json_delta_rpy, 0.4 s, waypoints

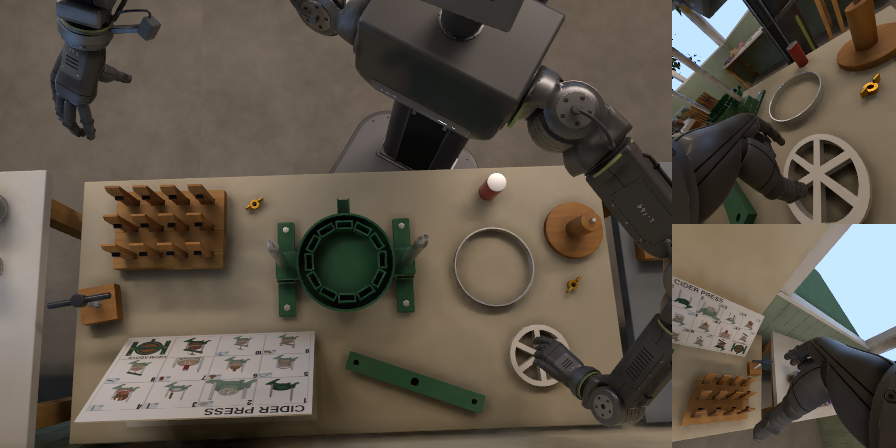R 421 -381 1274, 0 0 -100, 100 0 0, 81, tips 13 -10 103, 18 89 104, 3 90 105, -11 90 102, -24 88 86. L 341 471 808, 0 -1 -100, 35 94 -1, 38, tips 13 -5 105, 12 -73 105, 5 -37 62, -8 -34 56, -18 -33 50. Base. Camera 550 77 2048, -18 -11 -98, -50 87 0

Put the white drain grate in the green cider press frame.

{"right": {"position": {"x": -0.2, "y": -0.2, "z": 0.0}}, "left": {"position": {"x": -4.1, "y": 8.4, "z": -72.7}, "rotation": {"roll": 0.7, "pitch": -0.2, "yaw": -4.6}, "thumb": {"thumb_x": 0.0, "thumb_y": 0.2, "thumb_z": 0.0}, "index": {"index_x": -0.1, "index_y": -0.3, "index_z": -0.1}, "middle": {"middle_x": 0.0, "middle_y": 0.0, "middle_z": -0.7}, "ring": {"ring_x": -0.4, "ring_y": -0.1, "ring_z": 0.3}, "little": {"little_x": 0.2, "little_y": -0.1, "little_z": 0.0}}}
